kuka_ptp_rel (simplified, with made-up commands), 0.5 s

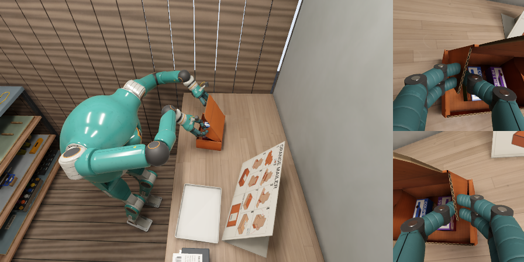R joints 125 13 -86 101 -132 80 27, 455 220 146, 70 30 -65, 21 -95 -22, 0, tips 0 -9 145, 12 4 144, -12 6 146. L joints -3 62 44 134 -111 70 -57, 430 422 146, 75 -12 -65, 4 -97 23, 0, tips 0 8 145, 12 -4 145, -12 -8 146. Torso joints 420. Base. Camera 668 -524 1030, -22 62 -75, 95 32 -1

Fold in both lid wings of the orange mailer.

R: PTP_REL {A1 -1.56, A2 -3.85, A3 -10.01, A4 6.22, A5 -16.00, A6 4.61, A7 6.61}
R: SET_index({index_x 0.0, index_y 1.6, index_z 1.4})
L: PTP_REL {A1 -7.47, A2 -15.37, A3 -2.61, A4 2.64, A5 -6.15, A6 -15.35, A7 -20.08}
L: GRIP(0.1)
L: SET_index({index_x 0.0, index_y -0.9, index_z 0.3})
